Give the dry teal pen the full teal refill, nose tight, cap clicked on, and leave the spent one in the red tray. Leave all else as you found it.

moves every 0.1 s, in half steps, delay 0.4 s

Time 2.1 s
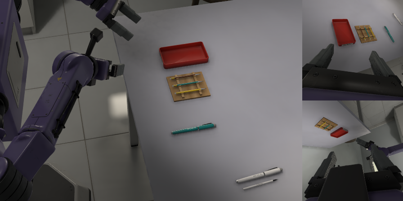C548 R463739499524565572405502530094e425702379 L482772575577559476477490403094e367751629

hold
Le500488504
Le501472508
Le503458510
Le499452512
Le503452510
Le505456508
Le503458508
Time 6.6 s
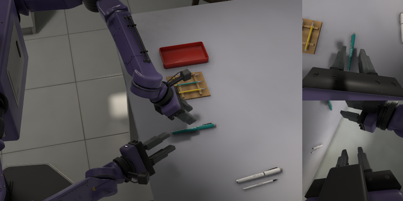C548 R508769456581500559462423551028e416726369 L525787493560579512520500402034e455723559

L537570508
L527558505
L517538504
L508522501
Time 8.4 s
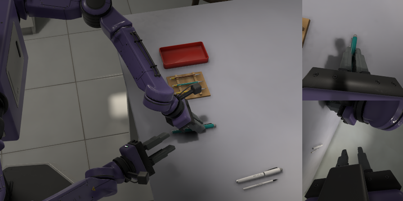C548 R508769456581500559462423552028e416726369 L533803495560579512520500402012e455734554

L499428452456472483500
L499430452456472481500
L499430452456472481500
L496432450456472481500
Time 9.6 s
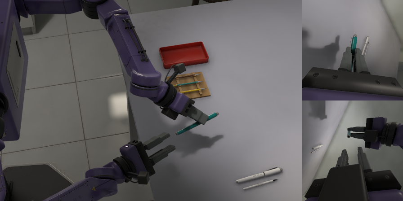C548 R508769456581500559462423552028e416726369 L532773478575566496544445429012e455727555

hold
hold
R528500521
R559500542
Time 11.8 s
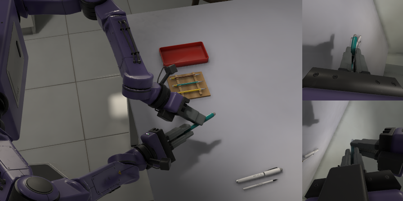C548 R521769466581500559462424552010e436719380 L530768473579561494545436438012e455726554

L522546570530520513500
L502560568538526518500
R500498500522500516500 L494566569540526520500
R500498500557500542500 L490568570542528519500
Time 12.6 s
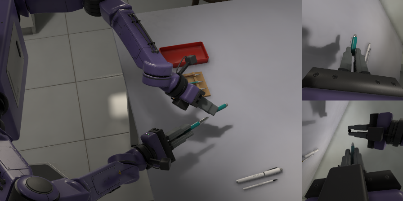C548 R521769466580500559464421549010e435720380 L540777490572569497541454421012e455729563

R500500498627500596500 L492566569540526520500
R500500500627500596500 L493564561536522518500
R500498498627500594500 L493562547530518513500
R500498500627500594500 L495562531
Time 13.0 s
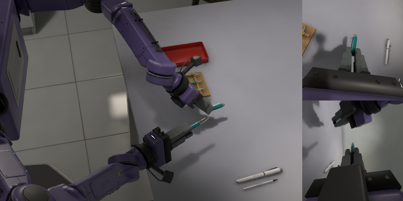C548 R521769466581500559503400496010e433726377 L538788501565576503532477408012e455729566

R500498498608500581500 L496554517511506505500
R500500500572500554500
R500500500539500528500
L500506502
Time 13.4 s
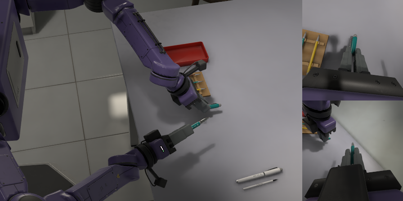C548 R521769466580501559542429444010e431729376 L538796509560580510523495403012e455730567

hold
hold
hold
hold
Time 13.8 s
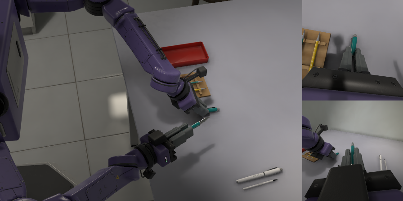C548 R522769466580500559558480421010e429732375 L537803511558580512520500402012e455733567

L500500500500500500512
hold
hold
hold
R498500500520500516500 L498486498
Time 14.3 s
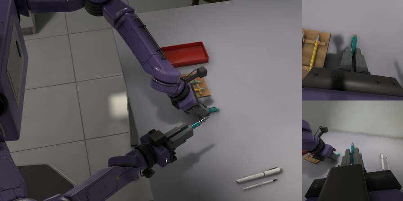C548 R522769466580500559558482421010e429732375 L537803511558580512520500402012e455733567

R498500500555500542500 L500460496498498498500
R498500500570500553500 L498434486491494495512
R500498500557500542500 L494418466479486490500
L492414449468480485500
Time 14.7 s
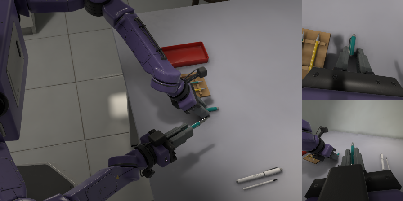C548 R522769466580500559558482421010e429733375 L537803511558580512520500402024e455733566

L491416437462474482500
L490418433460472480500
L490420429458472481500
L490420429457472479500
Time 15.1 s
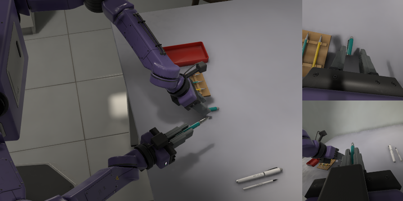C548 R521769466580500559559516421010e429734375 L537796509559580511523496403036e455730567

L490420431457472479500
L490420431457470479500
L488420431455472479500
L490430431460474480500
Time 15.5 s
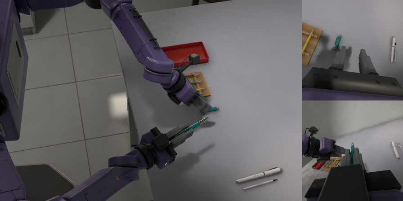C548 R522769466580500559558523422010e429734375 L535782498567575503535471411036e455726567

L490448431464478484500
L492476432474484487500
L495508436
L496524450493494495500
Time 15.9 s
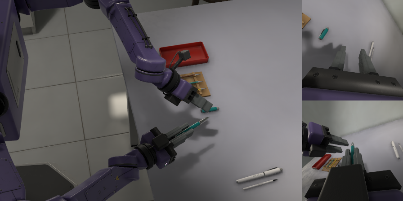C548 R522769466580500559558523422010e429734375 L534770488574567497544449426036e455724563

L498522468
hold
hold
hold
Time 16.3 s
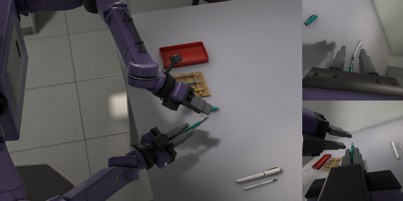C548 R521769466580500559558523422010e429734375 L533766478579561495546436438036e455725556

hold
L500502500
L500504500498500502464
hold
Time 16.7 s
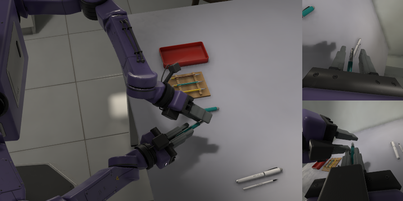C548 R521769466580500559558523422010e429734375 L533768475579561496546436439036e455726553

hold
hold
R498500500496500496500
R498500500465500474500
R498500500428500446500 L500500500500502500500
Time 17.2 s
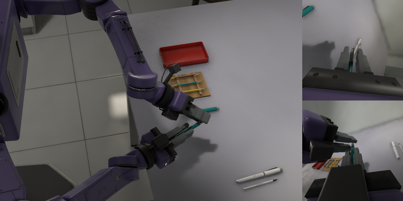C548 R522769466581500559558523422010e429734375 L533769475579561495546436439009e455727554

R500498502397498423500
R500500500381498411500
R500500500377500407500
R500500500375500405500e513470511
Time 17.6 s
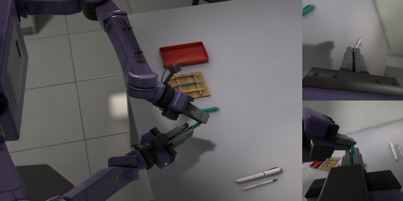C548 R521769466581500559559506420010e429733375 L533769475579561495546436439009e455727554

R500498500375500405500 L500498500
R500498500373500406500
R500498500373500406500
R500500500373500404500 L500498500500500500500
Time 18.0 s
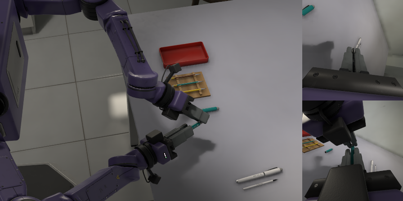C548 R521769466580500560545435439010e430730376 L533769475579561495546436439009e455727554

R500500500375500403500
R500500500375500403500e520456520
R500500500375500405500 L500498502500500500500
R500500502373500406500
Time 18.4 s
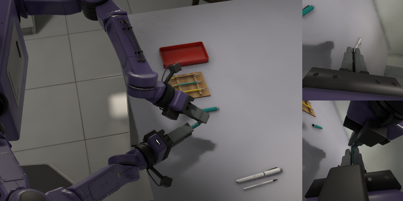C548 R521769466580501560502400498010e433725377 L533769475579561495546436439009e455727554

R500500502373500406500 L500498502500500500500
R500500500373498404500e527444539
R498500500373498406500 L498498500
R498500500373498406500
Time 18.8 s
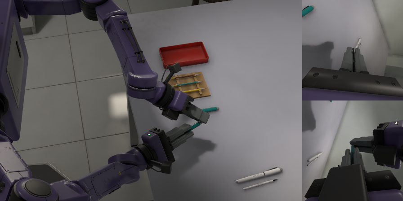C548 R521769466580500559462423551010e435720380 L533768475579561495546436438009e455727554

R498500500375498405500e531438559 L498498502
R500500500375498405500
R500500500373498406500 L500500502498500500500
R500500500373500406500
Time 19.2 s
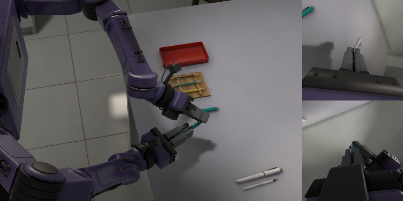C548 R521769466581500559441505580010e440710387 L533768475579561496546436438009e455727554

R500500500373500406500e527446581
R500500500373500406500 L500500502
R500500500373498406500e520462570
R500500500373498406500e511476545 L500502502
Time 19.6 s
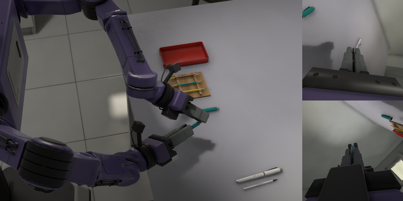C548 R521769466580500559462577552010e444701396 L533768475579561496546436438009e455726554

R500500500373500406500e504488522
R498500498373500406500e501494510
R498500500373500406500e501496506 L500500498
R498500500373500406500
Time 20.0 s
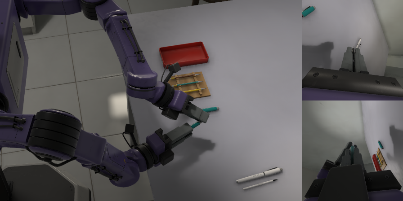C548 R522769466580500560508599490010e448695407 L533769475579561496546436439009e455727554

R500502500373500406500
R500502500379500411500
R500500500410500434500 L502500500
R500500500445500462500
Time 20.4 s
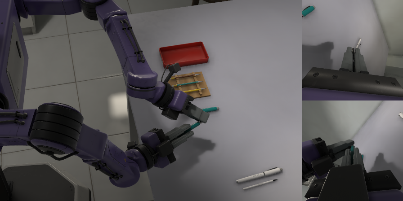C548 R522769466580500560549558435010e448694409 L533769475579561495546436439009e455727554

hold
hold
L500500500500500500500
hold
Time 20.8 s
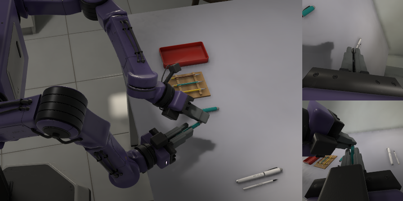C548 R522769466580499560560496420010e450691418 L533769475579561495546436439009e455727554

L500500500500500500511
hold
hold
hold
R500500502506500503500
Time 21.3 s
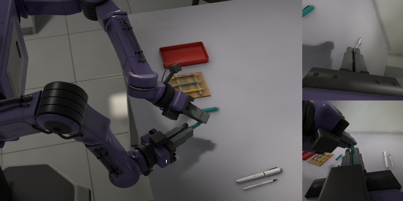C548 R522769466580500560560492420010e450691419 L533769475579561495546436439009e455727554

R500500502537500526500 L498500502
R500500500572500554500
R500500500601500577500
R498498500616500588500 L498498500
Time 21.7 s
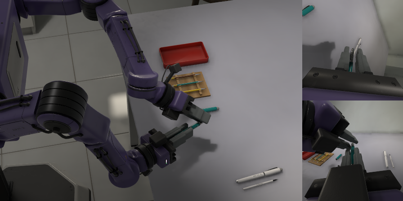C548 R521769466580500560560492420010e450691419 L533769475579561495546436439020e455727554

R498498500623500593500 L498498500
R498498500625500593500 L498498502500498500500
R500498500627500594500e473548419
R500498498627500594500
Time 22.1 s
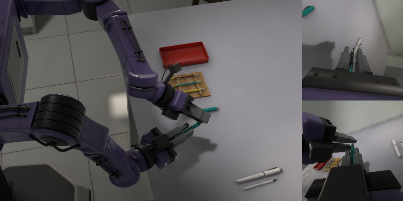C548 R522769466580500559556535425010e449693413 L533769475579561495546436439020e455727554

R500498498627500594500 L500498500
R500498498625500595500
R500500500625500595500
R500498500625500593500 L500498500
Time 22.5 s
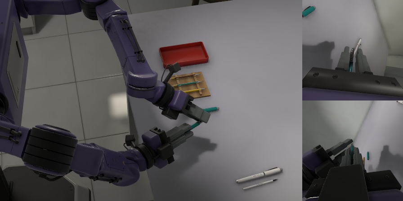C548 R521769466581500559523592469010e445699399 L533769475579561496546436439020e455727554

R500500500627500592500e473558453 L500498500502500498500
R500500498627500594500
R500500498627500594500 L500498498
R500498498627500594500 L500498498500502500500
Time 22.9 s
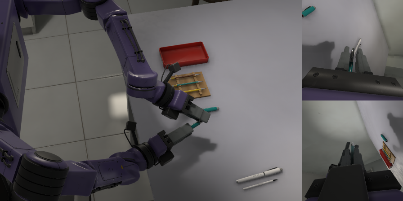C548 R522769467580501559470586540010e440710386 L533769475579561496547436439020e455727554

R498498498625500595500
R498498500625500595500
R500500500625500595500 L502500500
R500500500627500594500
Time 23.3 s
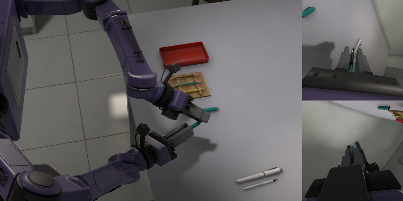C548 R522769466580500560442521578010e436719381 L533768475579561496546436439020e455726554

R500500498627500594500 L502502498
R500500498627500594500
R500500498625500595500
R500500500625500595500 L500502500
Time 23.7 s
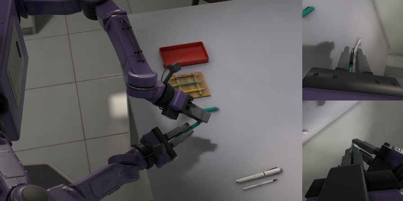C548 R521769466580500560451443566010e433725377 L533768475579561495546436438020e455727554

R500498500625500595500 L500502502498500502500
R500498500627500596500
R500498500627500596500
R500500500627500596500 L498502502
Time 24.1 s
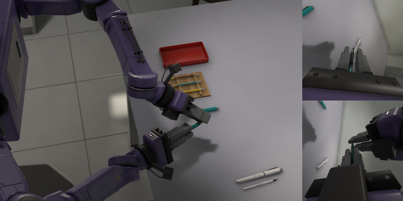C548 R521769466580500560492401511010e430730376 L533769475579561495546436438020e455727553

R498500500625500595500
R498500500625500595500
R498500500625500595500
R500500500621500591500 L498500502
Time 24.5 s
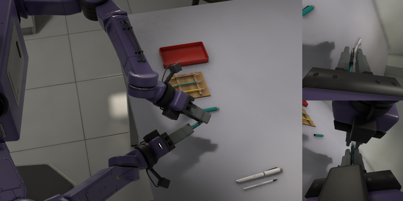C548 R522769466580500560538423449010e429734375 L533769475579562495546436439020e455727554

R500500500590500568500
R500500500555500540500
hold
hold
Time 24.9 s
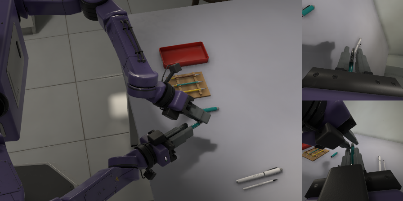C548 R521769466580500560560493420010e427737374 L533769475579562495546436439020e455727554

hold
L500500500500500500480
hold
R500498500
